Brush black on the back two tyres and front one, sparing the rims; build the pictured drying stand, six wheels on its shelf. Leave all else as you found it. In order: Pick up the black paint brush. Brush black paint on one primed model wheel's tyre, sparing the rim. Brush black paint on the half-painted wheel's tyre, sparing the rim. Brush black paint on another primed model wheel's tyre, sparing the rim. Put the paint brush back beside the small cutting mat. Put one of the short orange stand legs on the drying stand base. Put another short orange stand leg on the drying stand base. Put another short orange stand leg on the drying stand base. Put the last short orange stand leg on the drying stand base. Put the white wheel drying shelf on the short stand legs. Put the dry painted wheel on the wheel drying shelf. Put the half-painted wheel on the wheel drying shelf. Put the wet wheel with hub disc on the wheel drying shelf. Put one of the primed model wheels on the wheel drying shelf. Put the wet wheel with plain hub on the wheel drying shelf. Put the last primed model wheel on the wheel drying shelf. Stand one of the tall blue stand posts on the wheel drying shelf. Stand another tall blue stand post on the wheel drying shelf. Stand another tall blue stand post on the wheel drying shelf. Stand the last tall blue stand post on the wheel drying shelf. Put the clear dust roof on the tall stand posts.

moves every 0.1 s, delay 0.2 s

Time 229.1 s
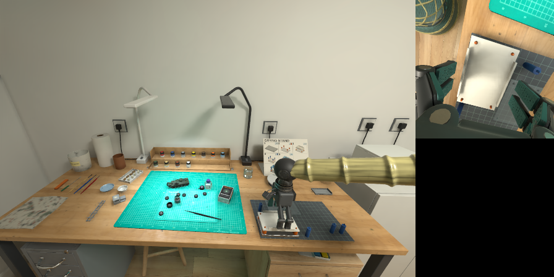C522 R576638380502600500504499600105e661541306

hold
R489496505500502500460
R478493511500505500460e483489519
R466496518500508500460
R456501522501510500460
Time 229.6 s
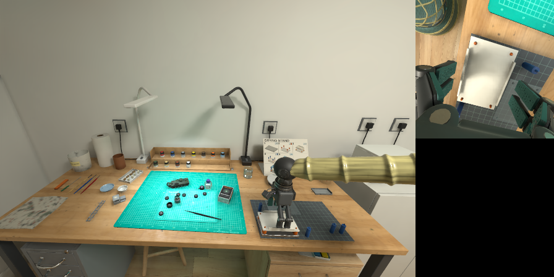C522 R576638380502600500505500600105e659540307

R452503525501511500469
R451503525501512500500e455487540
R451503526501512501500e456492537
R452504526501511501500e456494534
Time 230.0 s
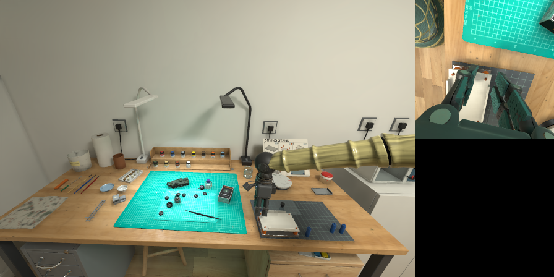C522 R557637390502600500520500598031e643531323

R452504526501511501500e454495532
R452503525501512500500e453497530
R451503525501512501500e453500528
R451504526501511501500e453502526
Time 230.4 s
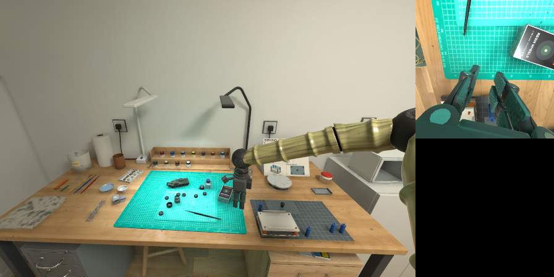C522 R536639401501600500537500593031e622528339

R452504526501511501500e453503524
R452503525501512501500e453505522
R452503525501512500500e453507520
R452504526501511500500e452509518
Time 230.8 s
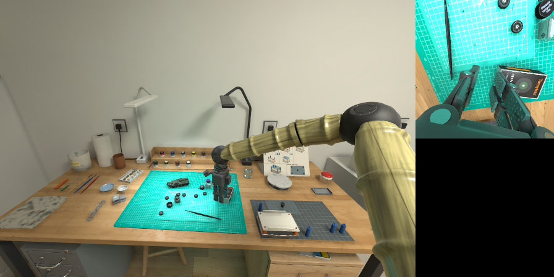C522 R517640411501600500551500586031e601529351

R452504526501511501500e452510516
R454504524501511501500e454512514
R466507519501509500500e465512510
R478509512502506500500e477510507
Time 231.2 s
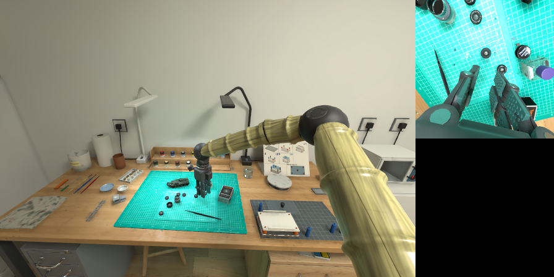C522 R496642422501600499565500576031e579533359

R490506506e491505503
Re498501501
hold
hold
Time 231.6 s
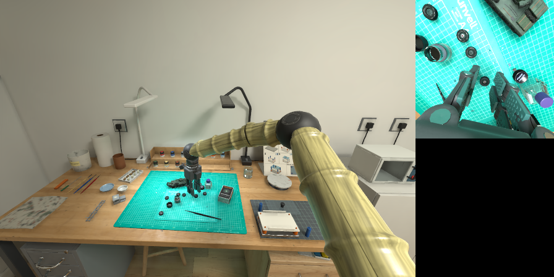C522 R482645429501600500574500568031e567537362

R501505502
R501511504
R500513503
R500511501
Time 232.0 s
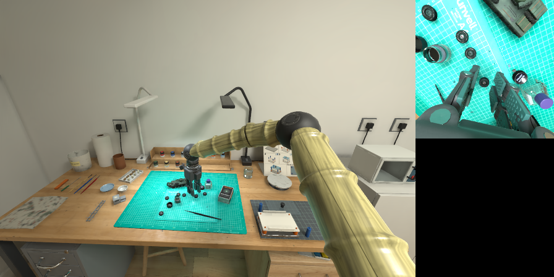C522 R482646430500600501574499568031e567538363

R500506499
hold
hold
R500500500499500500469
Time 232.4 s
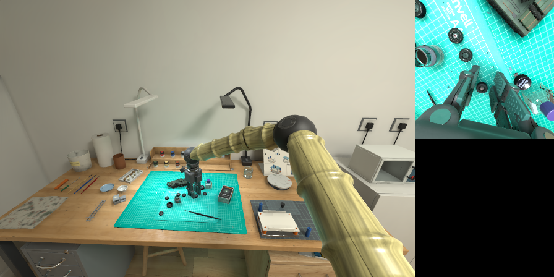C522 R482651431500600501574499568031e566540364

hold
hold
hold
R500498499
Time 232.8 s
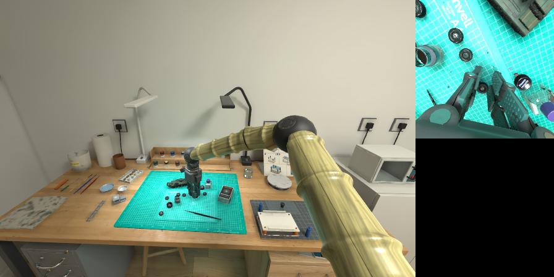C522 R482651431500600500574500568021e566541364

R501486499
R505474497501501500500
R521474489500505500500e525480489
R537483480500509500500e539481486
R546491476499510500500
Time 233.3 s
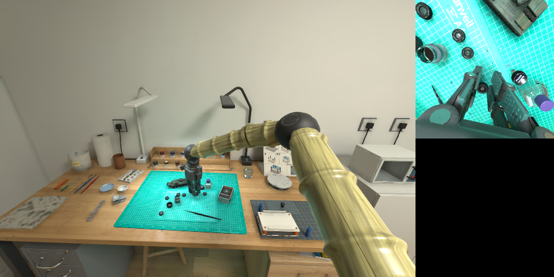C522 R483645430500600500574499567021e568536362

R548494474499510500500
R547495473499511500500e543482480
R548496473499511500500e543485479
R549496474499511499500e542488478
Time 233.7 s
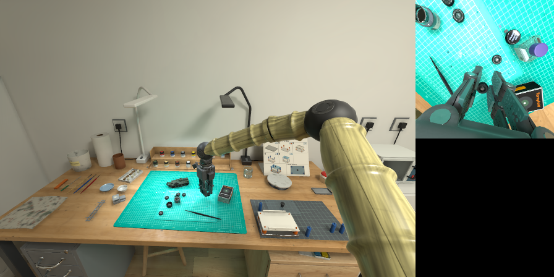C522 R499640422500600501582500558021e586527355

R548496474499511499500e542489476
R547496474499511499500e541490474
R548496474499511500500e540491472
R548496474499511500500e541492470
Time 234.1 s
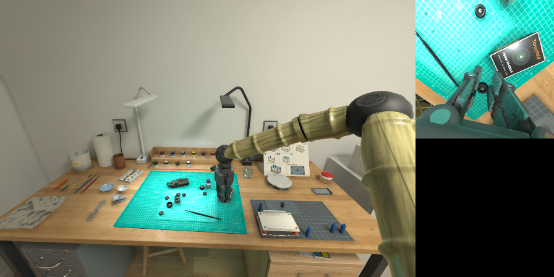C522 R523638408500600501591500542021e605521344

R548496474500511499500e541495469
R548496473499511499500e540497467
R548496473499511499500e540499465
R548496474499512499500e540502463
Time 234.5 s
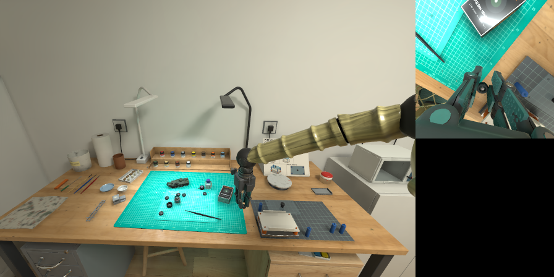C522 R544637397499600501597501526021e624518331

R548496474499512499500e540504461
R548496473499511499500e540507458
R546497474499510499500e537510459
R535502481500508499500e527510470
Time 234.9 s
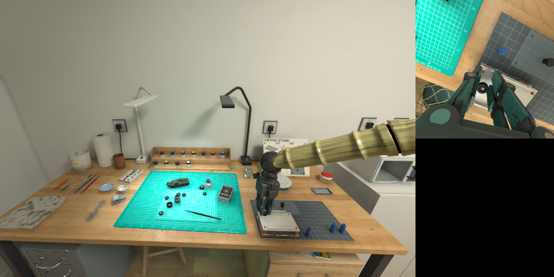C522 R565635386499600500600501509021e643519314

R522507488500505499500e516508483
R510506494499503499500e505504494
R503501498499501499500e500500499
R500499500e499499501
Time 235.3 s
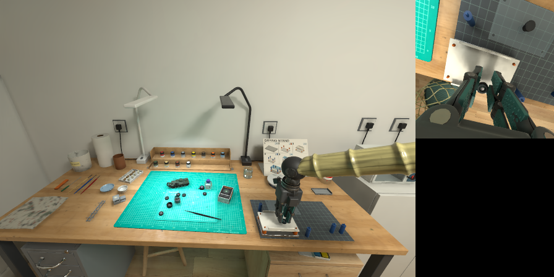C522 R581636377499600501600501497021e656524300

hold
R500501500
R500505500
R499509501
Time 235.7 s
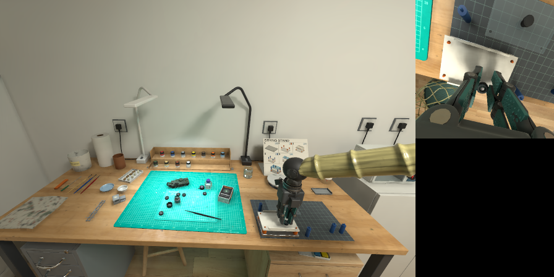C522 R582636377500600500600500496021e656524300

R499509501
R499508500
hold
hold
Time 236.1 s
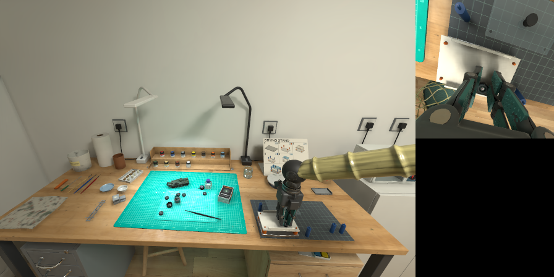C522 R582640377500600500600500496021e655524302

R500501500500500500510
R500500500500500500507
hold
hold
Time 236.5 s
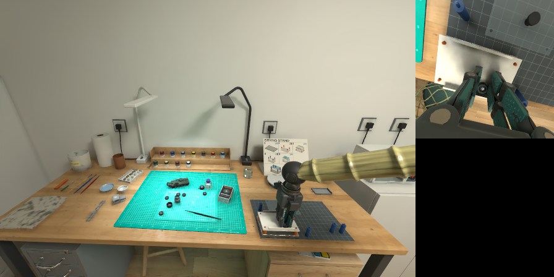C522 R582641377500600500600500496026e655524302

hold
hold
R497487501e501497496
R492475502e498492495
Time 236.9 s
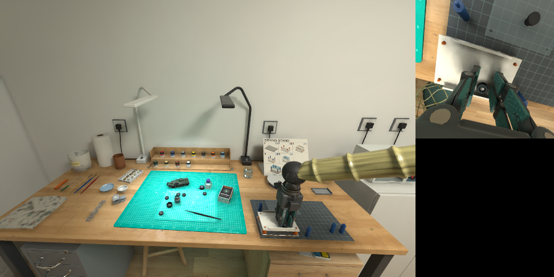C522 R582641377500600500600500496028e655524302

R476479508e483485512
R459491515e468481531
R450500519500500499500e459483540
R450502519e458487539
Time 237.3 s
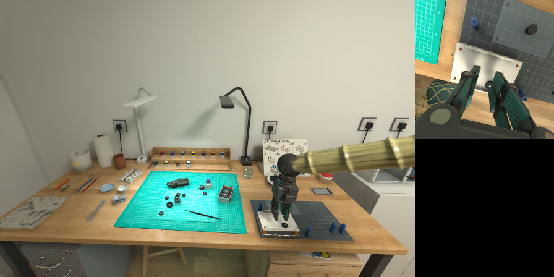C522 R576633379499600500600501496028e651521304

R450502518e458491537
R450503519e458493535
R449504519e458496533
R449503520e457498531
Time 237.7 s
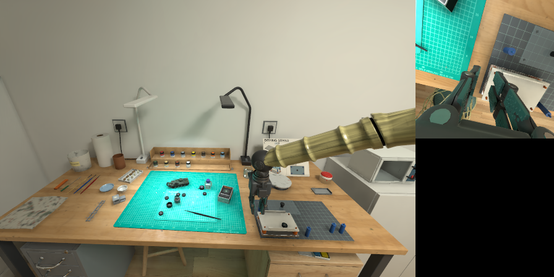C522 R552634388501600499600499496028e633514321

R450502519e458500529
R449502519501500501500e458502527
R449503519e457503525
R449504519e457505524
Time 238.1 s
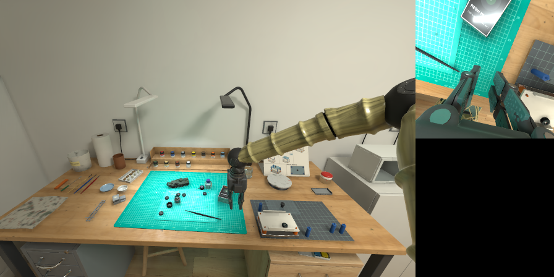C522 R530635396501600499600499496028e613513335

R450503519e457507522
R450503519e457508520
R449503519e457510519
R449503519e457511518
